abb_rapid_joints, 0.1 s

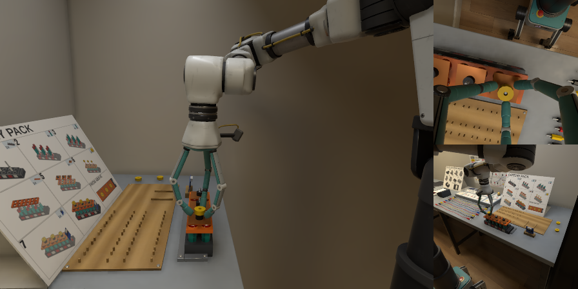R joints 76 57 -106 133 65 -76 7, 397 -190 95, 0 0 -100, 28 96 0, 30, tips 0 -21 199, 19 10 199, -18 11 199. Torso joints 515. Base. Camera 405 304 351, -8 -98 -21, -100 7 5
MoveAbsJ [75.5,56.7,-105.5,133.4,64.6,-76.5,7.4], vmax, fine, tool0;
g_MoveTo 30.1;
Set_thumb [0.0,-21.4,198.9];
Set_index [19.1,10.3,199.4];
Set_middle [-18.2,11.0,198.9];
Set_torso [514.5];
Set_base [0.0,0.0,0.0];

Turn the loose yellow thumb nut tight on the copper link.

g_MoveTo 19.5;
Set_thumb [0.0,-14.4,199.9];
Set_index [10.1,6.3,199.4];
Set_middle [-11.2,6.0,199.9];
Set_base [-0.1,0.0,0.0];
